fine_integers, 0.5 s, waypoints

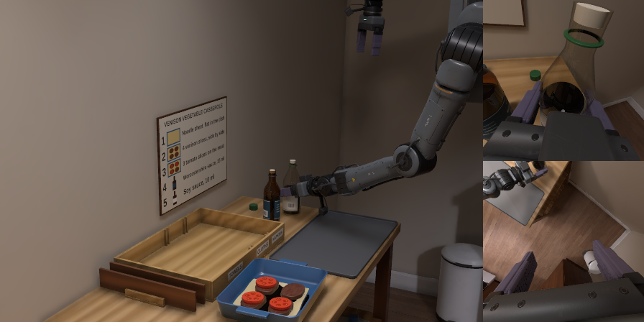R 446 -300 565, 6 2 -100, 71 -70 3, 94. L 626 -41 85, 85 -40 -35, -43 -90 0, 68. Base. Camera -175 1927 790, 43 -86 -27, -89 -45 0
44596,-30025,56454,28953,12124,1044,9400,62555,-4135,8531,23347,-5232,16252,6784,0,0,0

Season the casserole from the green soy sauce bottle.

44593,-30014,56457,28954,12120,1039,9400,58808,-855,15915,23308,-4585,16227,5829,9,4,0
